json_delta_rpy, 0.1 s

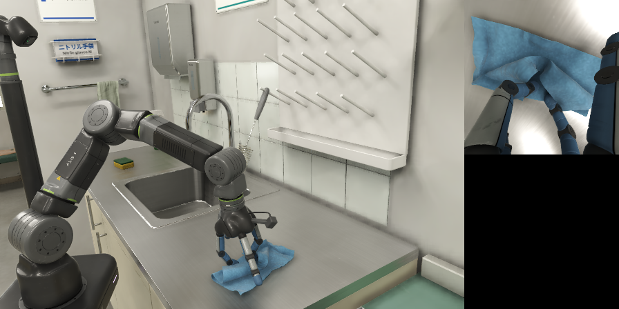R 518 -47 17, 10 3 -99, -96 -26 -10, 18, tips 0 -17 147, 113 0 130, 0 17 146, -112 0 131. Camera 486 -838 518, 3 96 -28, 100 -5 -6

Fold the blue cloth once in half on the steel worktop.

{"arm": {"position": {"x": 1.8, "y": 0.5, "z": -0.1}, "grip": 0.35, "thumb": {"thumb_x": 0.0, "thumb_y": -5.6, "thumb_z": 0.0}, "middle": {"middle_x": -0.9, "middle_y": 8.8, "middle_z": -0.2}}}
